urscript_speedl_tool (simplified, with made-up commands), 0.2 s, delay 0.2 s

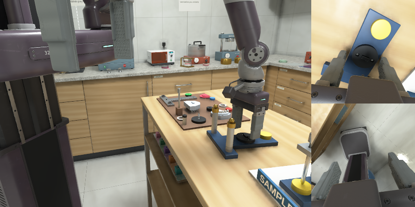R -69 22 255, 0 100 0, -44 0 -90, 94. L 261 283 556, 1 100 -1, 35 -1 -94, 64. Base. Camera 1187, -1 33 95, 100 3 0

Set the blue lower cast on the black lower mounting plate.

right: speedl(in_tool([0.000, 0.000, 0.000, 0.00, 0.00, 0.00]), a=5)
right: rq_move(0)
left: speedl(in_tool([0.013, -0.099, -0.018, -0.02, 0.01, 0.72]), a=5)
left: rq_move(72)
set_base([0.000, 0.000, 0.00])
